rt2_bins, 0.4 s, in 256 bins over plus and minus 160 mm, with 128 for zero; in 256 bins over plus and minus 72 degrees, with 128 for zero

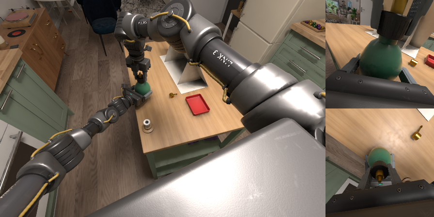R 678 -152 138, 0 0 -100, -72 -69 0, 43. L 683 -159 46, 53 -82 -22, -84 -54 0, 92. Base. Head -24 55. Camera 116 -29 652, 53 -24 -82, -41 -91 0

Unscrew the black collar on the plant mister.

0 128 128 128 128 128 209 179 128 128 128 128 128 128 66 128 128 128 128 128
